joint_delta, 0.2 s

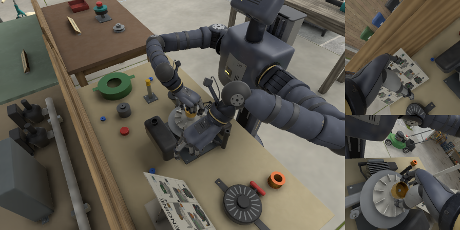R joints 92 15 -79 93 123 -79 -55, 393 67 953, 0 0 -100, -68 73 0, 59, tips 15 10 124, 24 84 125, 6 84 125, -10 40 66, -22 39 59. L joints 132 64 -105 108 89 -78 42, 521 300 1073, 0 0 -100, -100 3 0, 96, tips 15 12 123, 23 -106 124, 6 -106 125, -10 -40 66, -21 -39 60. Torso joints 570. Base. Camera 713 588 1639, -26 -59 -76, -89 45 -4

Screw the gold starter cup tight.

R488414511392533336271501t500500500i500500500m500500500r500500500l500500500 L497503498505497503502500t500500500i499500500m500500500r500500499l500500500 T504
